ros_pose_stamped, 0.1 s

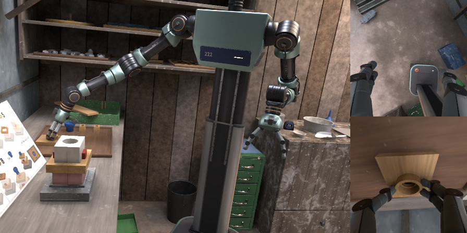R 377 -753 847, 21 -36 -91, 87 50 1, 48, tips 0 -33 145, 12 32 146, -12 31 146. L 270 250 976, 30 0 -95, 0 -100 0, 126, tips 0 75 145, 12 -74 147, -12 -74 147. Base. Camera 1428 317 1377, -90 -36 -26, -39 91 10
right_pose: {position: {x: 0.3774, y: -0.7534, z: 0.8470}, orientation: {x: 0.488, y: 0.847, z: -0.103, w: 0.185}}
right_gripper: {position: 0.0480}
right_thumb: {thumb_x: 0.0000, thumb_y: -0.0335, thumb_z: 0.1448}
right_index: {index_x: 0.0115, index_y: 0.0320, index_z: 0.1458}
right_middle: {middle_x: -0.0115, middle_y: 0.0312, middle_z: 0.1462}
left_pose: {position: {x: 0.2699, y: 0.2501, z: 0.9764}, orientation: {x: -0.989, y: 0.000, z: -0.151, w: 0.001}}
left_gripper: {position: 0.1261}
left_thumb: {thumb_x: 0.0000, thumb_y: 0.0751, thumb_z: 0.1454}
left_index: {index_x: 0.0115, index_y: -0.0741, index_z: 0.1465}
left_middle: {middle_x: -0.0115, middle_y: -0.0741, middle_z: 0.1465}
base: {forward: 0.0000, left: 0.0000, turn_left: 0.000}

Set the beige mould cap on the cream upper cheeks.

right_pose: {position: {x: 0.3774, y: -0.7529, z: 0.8616}, orientation: {x: 0.488, y: 0.847, z: -0.105, w: 0.182}}
right_gripper: {position: 0.0322}
right_thumb: {thumb_x: 0.0000, thumb_y: -0.0091, thumb_z: 0.1379}
right_index: {index_x: 0.0115, index_y: 0.0190, index_z: 0.1436}
right_middle: {middle_x: -0.0115, middle_y: 0.0082, middle_z: 0.1402}
left_pose: {position: {x: 0.2703, y: 0.2498, z: 0.9764}, orientation: {x: -0.989, y: 0.000, z: -0.150, w: 0.001}}
base: {forward: 0.0001, left: -0.0002, turn_left: 0.000}
